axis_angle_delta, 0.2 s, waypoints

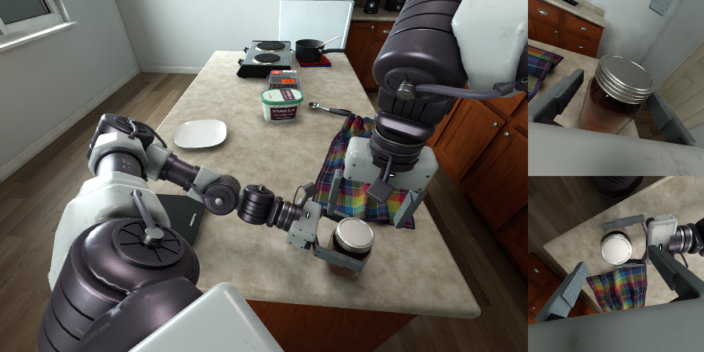R 419 159 1115, 0 0 -100, -57 82 0, 104. L 437 157 1002, 50 -85 -16, -84 -52 14, 104. Camera 108 67 1454, 48 56 -68, 76 -65 0

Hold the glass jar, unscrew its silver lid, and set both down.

right position: 0.0 0.0 -0.1
left position: 0.0 -0.1 -0.8; rotation: 0.57 -0.80 0.17 3.1; gripper: 10.3
